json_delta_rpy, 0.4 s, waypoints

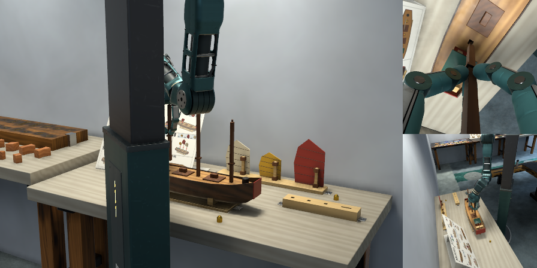R 109 339 971, 1 0 -100, -81 -58 -1, 6, tips 0 -10 152, 12 7 153, -9 5 153. Base. Camera -514 -1277 1377, 41 88 -24, 91 -42 0

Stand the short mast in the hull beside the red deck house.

{"arm": {"position": {"x": -3.7, "y": 0.6, "z": -2.1}, "rotation": {"roll": 0.3, "pitch": 0.4, "yaw": 0.0}, "grip": 0.00, "thumb": {"thumb_x": 0.0, "thumb_y": 5.0, "thumb_z": -2.0}, "index": {"index_x": -14.3, "index_y": -5.9, "index_z": -7.8}, "middle": {"middle_x": 12.0, "middle_y": -4.0, "middle_z": -6.0}}, "base": {"forward": 0.2, "left": 0.0, "turn_left": 0.0}}
